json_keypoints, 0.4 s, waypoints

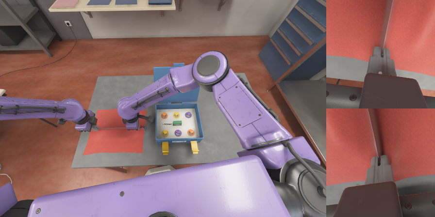R 397 86 22, -1 1 -100, 99 -15 -1, 2. L 429 307 22, 0 0 -100, -99 16 0, 2. Base. Head -10 60. Camera 116 -11 676, 49 -9 -87, -17 -98 0
{"right": {"points": [397.9, 85.7, 141.6, 386.2, 88.1, 21.7, 408.1, 84.7, 21.5]}, "left": {"points": [429.3, 307.6, 142.5, 418.4, 309.1, 22.5, 440.3, 305.7, 22.5]}, "base": [0.0, 0.0, 0.000], "head": [-0.174, 1.046]}

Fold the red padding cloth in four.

{"right": {"points": [381.7, 88.9, 194.1, 367.9, 90.8, 74.5, 387.6, 87.8, 73.9]}, "left": {"points": [413.9, 310.1, 195.0, 400.5, 312.0, 75.3, 420.2, 308.9, 74.8]}, "base": [-0.1, 0.0, 0.000]}
